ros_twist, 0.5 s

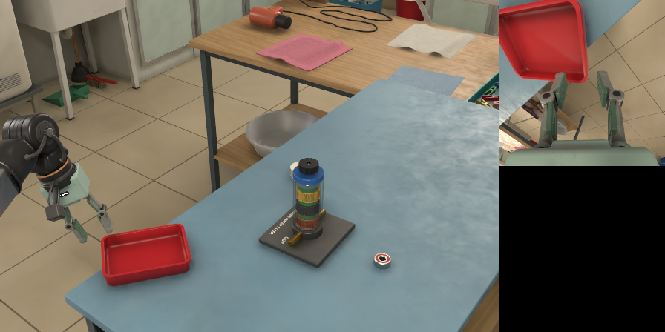R 719 182 73, 22 -21 -95, -71 64 -30, 42. Base. Camera 219 -646 788, 64 55 -54, 63 -77 -4

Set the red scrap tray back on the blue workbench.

twist: {linear: {x: -0.009, y: -0.038, z: 0.004}, angular: {x: 0.27, y: 0.33, z: 0.10}}
gripper: {position: 0.042}
cmd_vel: {linear: {x: 0.000, y: 0.000}, angular: {z: 0.000}}
